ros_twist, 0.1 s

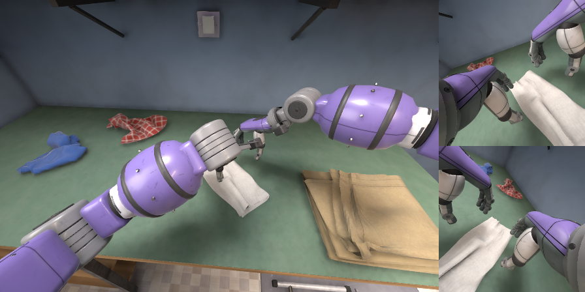R 576 -131 109, -5 10 -99, 75 66 2, 62, tips 15 8 125, 21 85 125, 5 86 125, -13 86 122. L 512 -23 109, 5 -10 -99, -95 -30 -2, 63, tips 15 -8 124, 21 -86 125, 4 -86 125, -13 -86 122. Base. Head -5 42. Camera 177 -7 497, 74 -6 -67, -9 -100 0

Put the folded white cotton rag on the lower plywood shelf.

right_twist: {linear: {x: -0.003, y: 0.009, z: -0.077}, angular: {x: 0.00, y: 0.00, z: 0.04}}
right_gripper: {position: 0.063}
right_thumb: {thumb_x: 0.000, thumb_y: 0.000, thumb_z: 0.000}
right_index: {index_x: 0.000, index_y: 0.000, index_z: 0.000}
right_middle: {middle_x: 0.000, middle_y: 0.000, middle_z: 0.000}
right_ring: {ring_x: 0.000, ring_y: 0.000, ring_z: 0.000}
left_twist: {linear: {x: 0.006, y: -0.007, z: -0.078}, angular: {x: 0.01, y: 0.01, z: 0.07}}
left_gripper: {position: 0.063}
left_thumb: {thumb_x: 0.000, thumb_y: 0.000, thumb_z: 0.000}
left_index: {index_x: 0.000, index_y: 0.000, index_z: 0.000}
left_middle: {middle_x: 0.000, middle_y: 0.000, middle_z: 0.000}
left_ring: {ring_x: 0.000, ring_y: 0.000, ring_z: 0.000}
cmd_vel: {linear: {x: 0.000, y: 0.000}, angular: {z: 0.00}}
head: {pan: 0.00, tilt: 0.00}
